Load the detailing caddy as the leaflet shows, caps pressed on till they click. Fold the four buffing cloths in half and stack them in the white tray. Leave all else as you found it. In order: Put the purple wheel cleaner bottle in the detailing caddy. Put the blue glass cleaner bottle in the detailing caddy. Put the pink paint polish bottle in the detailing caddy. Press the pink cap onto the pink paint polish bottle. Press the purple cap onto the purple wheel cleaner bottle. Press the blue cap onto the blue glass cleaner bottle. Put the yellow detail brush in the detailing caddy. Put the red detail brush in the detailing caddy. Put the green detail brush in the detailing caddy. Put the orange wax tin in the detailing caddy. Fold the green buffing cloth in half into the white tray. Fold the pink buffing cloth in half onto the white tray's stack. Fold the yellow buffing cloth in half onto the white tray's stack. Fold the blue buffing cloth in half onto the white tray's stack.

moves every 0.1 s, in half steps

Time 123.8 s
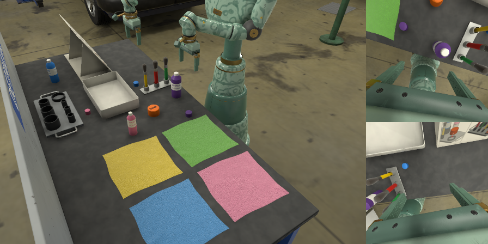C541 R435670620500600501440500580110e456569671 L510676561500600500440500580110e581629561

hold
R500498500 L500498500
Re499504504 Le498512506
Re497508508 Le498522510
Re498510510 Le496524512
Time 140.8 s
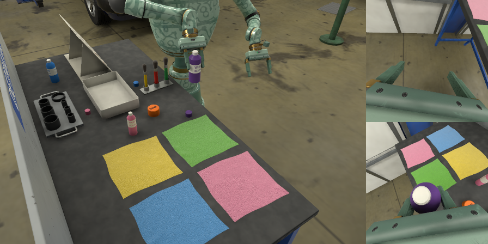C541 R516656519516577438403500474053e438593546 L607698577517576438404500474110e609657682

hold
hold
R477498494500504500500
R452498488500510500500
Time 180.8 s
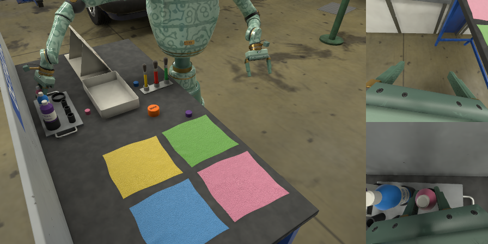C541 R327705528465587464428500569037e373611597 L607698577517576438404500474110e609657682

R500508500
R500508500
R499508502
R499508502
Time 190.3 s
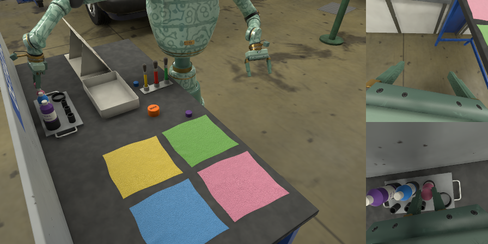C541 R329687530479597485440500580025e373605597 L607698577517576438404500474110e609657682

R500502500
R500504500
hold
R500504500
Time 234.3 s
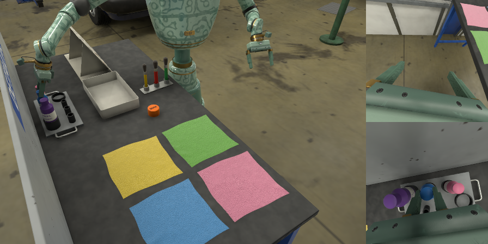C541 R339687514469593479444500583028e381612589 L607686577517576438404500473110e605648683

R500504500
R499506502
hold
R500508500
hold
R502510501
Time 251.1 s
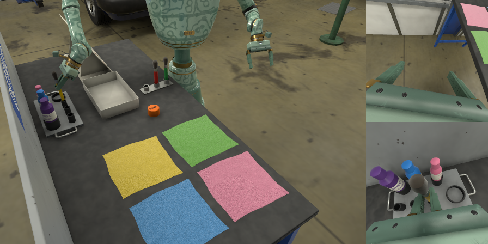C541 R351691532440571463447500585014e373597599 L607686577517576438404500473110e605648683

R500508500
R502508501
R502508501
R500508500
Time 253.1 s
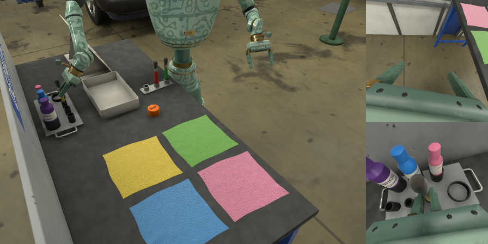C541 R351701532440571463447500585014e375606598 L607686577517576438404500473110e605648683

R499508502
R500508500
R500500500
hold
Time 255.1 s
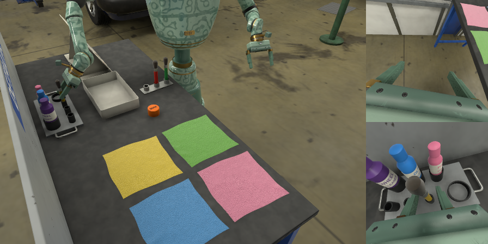C541 R351701532440571463447500585044e375606598 L607686577517576438404500473110e605648683

R533480519
R550470530
R561468538500498500500
R564476535500488500500
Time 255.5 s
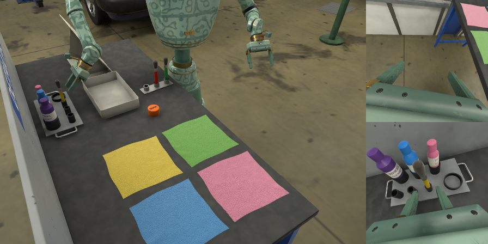C541 R363695539441571461446500584044e373600599 L607686577517576438404500473110e605648683

R559486527500478500500
R554492524500472500500
R553492522500470500500
R552492520500470500500
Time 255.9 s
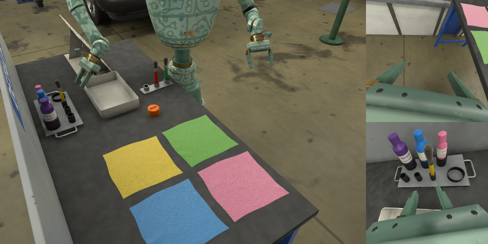C541 R375693544450571450429500571044e372596601 L607686577517576438404500473110e605648683

R549494517500470500500
R546494515500470500500
R545494517500470500500
R545496517499470502500
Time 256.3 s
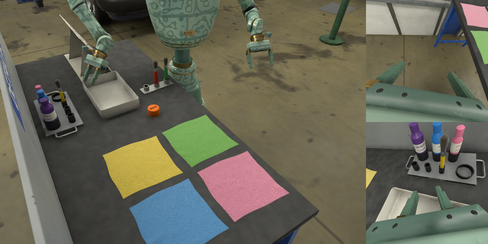C541 R385692548463571440415500553044e371593602 L607686577517576438404500473110e605648683

R545496517499470502500
R545496517500470500500
R545496517500470500500
R543496518500470500500
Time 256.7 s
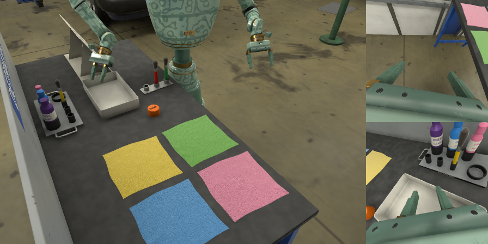C541 R395691552477570433405500532044e371591603 L607686577517576438404500473110e605648683

R545498519500470500500
R546498522500470500500
R547498523500470500500
R548498526500470500500
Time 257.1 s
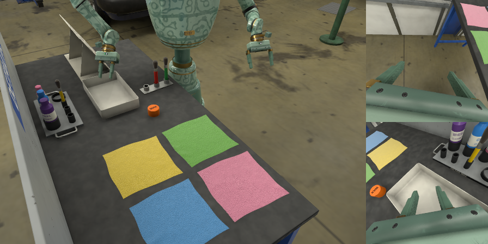C541 R405691557493571430400500510044e371591603 L607686577517576438404500473110e605648683

R548500529500470500500
R549500532500470500500
R554502535500470500500
R556504539500470500500
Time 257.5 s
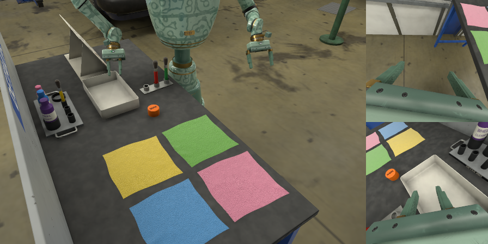C541 R416691564509571430401499487044e371592604 L607686577517576438404500473110e605648683

R559504544500470500500
R563504546500470500500
R563506546500470500500
R562508548500470500500
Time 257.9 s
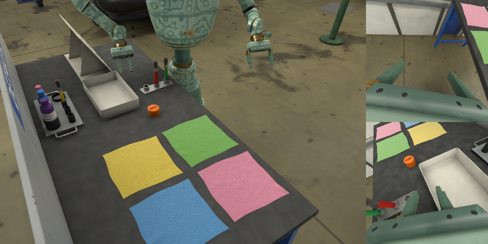C541 R430692574525571434406499465044e371596605 L607686577517576438404500473110e605648683

R563510549500470500500
R563512549501470498500
R560512550501470498500
R557512547500470500500
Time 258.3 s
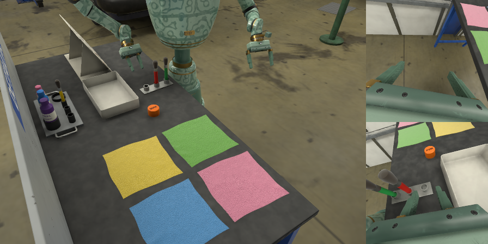C541 R443695585539571441417500445044e372604606 L607686577517576438404500473110e605648683

R553514542500470500500
R550516540500470500500
R547516533500472500500
R546518511500482500500
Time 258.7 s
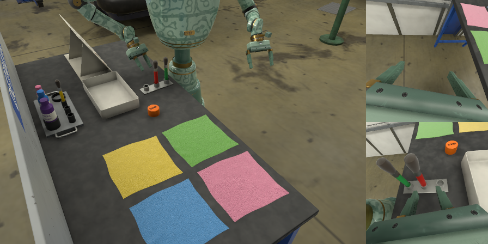C541 R454698593551571450430500428044e373610608 L607686577517576438404500473110e605648683

R547518489e517542490
R538516480
R527512482
R513506492
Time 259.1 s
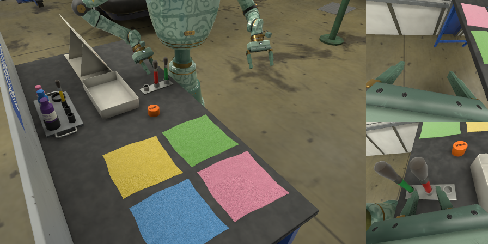C541 R462702589551570451431500428044e376618606 L607686577517576438404500473110e605648683

R504500498
hold
hold
R510504490
R519508479
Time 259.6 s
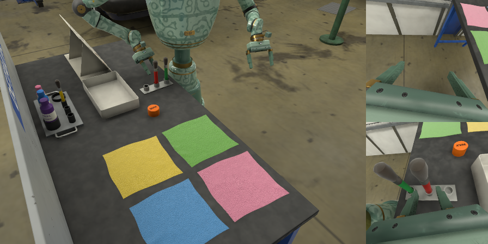C541 R462702589551570451431500428044e377620606 L607686577517576438404500473110e605648683

R526508474502498501500
R524506476
R515504486
hold
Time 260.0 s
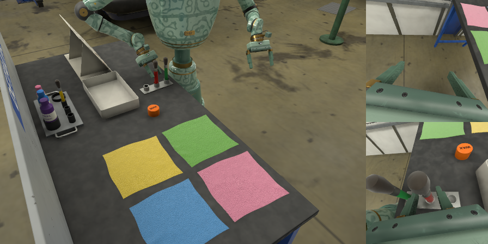C541 R467704584551571452432500427044e380623604 L607686577517576438404500473110e605648683

hold
hold
R500500500501500498496
hold
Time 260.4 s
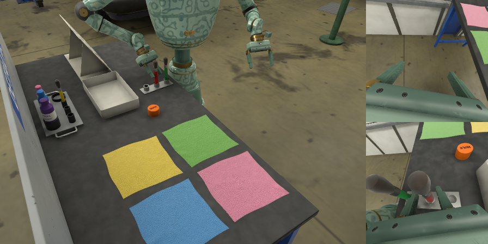C541 R467704584552571452432501427042e380623604 L607686577517576438404500473110e605648683

R500498500500500500496
R500498500500500500496
R500500500500500500496
R500500500500500500496
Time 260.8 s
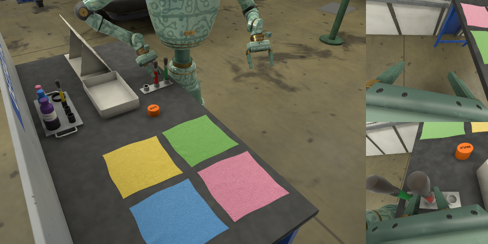C541 R467704584552571452432501427034e380623604 L607686577517576438404500473110e605648683

R500500500500500500496
R500498500500500500496
R500498500500500500496
R500500500500500500496
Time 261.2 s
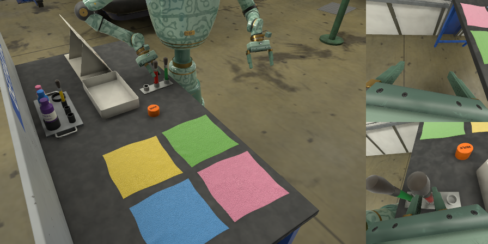C541 R467703584552571452432501427026e379623604 L607686577517576438404500473110e605648683

R500500500500500500496
R500500500500500500496
R500500500500500500496
R500500500500500500496
hold
R500500500500500500496
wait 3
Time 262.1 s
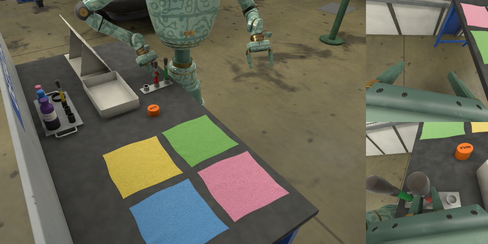C541 R467703584552571452432501427020e379623604 L607686577517576438404500473110e605648683

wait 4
R500502500
hold
hold
R500486500
R500470500
R500456500
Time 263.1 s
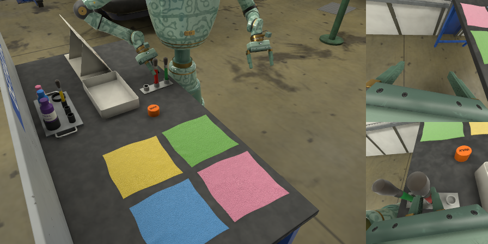C541 R467700584552571452432501427020e379621604 L607686577517576438404500473110e605648683

R497454500
R485466490
R468480475
R452484461498502499500
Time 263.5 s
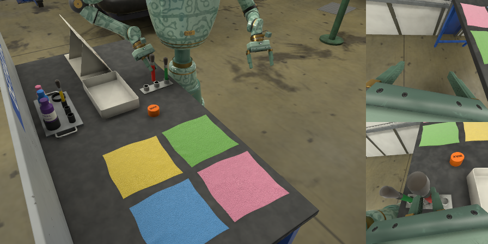C541 R462693580552571452431501427020e375613603 L607686577517576438404500473110e605648683

R438482452500506500500
R432476450500514500500
R431472449500524500500
R432474450498528499500
